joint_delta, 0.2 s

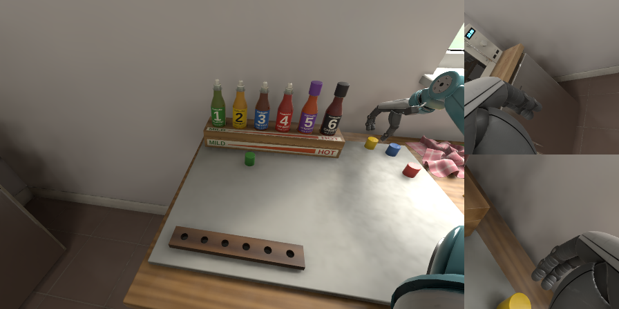R joints -12 74 53 60 77 -66 -20, 384 -781 79, 5 -2 -100, 90 -43 5, 44, tips 15 17 125, 24 76 126, 7 76 126. L joints 121 84 -53 118 96 -106 34, 402 398 323, 0 0 -100, -100 0 0, 96, tips 15 12 123, 21 -106 124, 4 -106 125. Torso joints 183. Base. Head -36 39. Camera 194 -50 446, 63 -45 -63, -58 -81 0

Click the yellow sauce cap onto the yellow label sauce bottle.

R503495488501502510499499t500500500i500500500m500500500 B500500500
